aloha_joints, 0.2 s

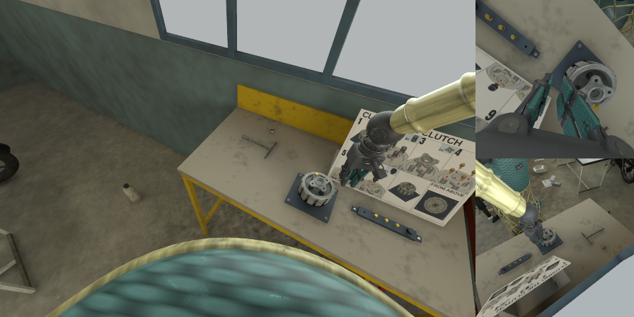R joints 144 29 6 127 -63 -31 46, 572 -305 142, 0 0 -100, -1 100 0, 20. Torso joints 734. Base. Camera 126 11 727, 63 10 -77, 15 -99 0
[2.509, 0.508, 0.111, 2.220, -1.099, -0.537, 0.804, 0.18, 0.734, 0.000, 0.000, 0.000]

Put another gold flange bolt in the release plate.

[2.518, 0.564, 0.023, 2.227, -1.161, -0.509, 0.724, 0.18, 0.734, 0.000, 0.000, 0.000]
